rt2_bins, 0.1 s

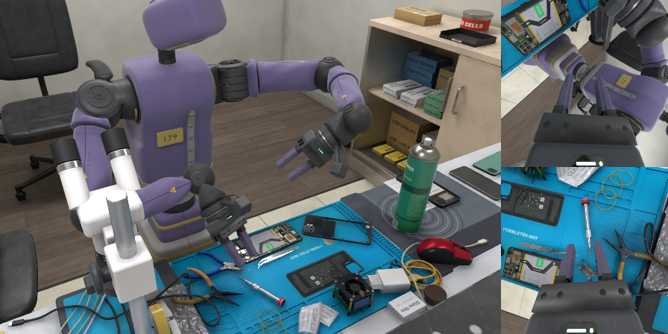R 417 7 67, 63 23 -74, 36 -93 1, 28. L 328 162 174, -31 -70 -65, -25 -60 76, 32. Camera 967 -290 666, -74 41 -53, 49 87 1

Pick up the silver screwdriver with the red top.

0 129 127 126 129 126 128 150 132 128 128 128 128 128 135
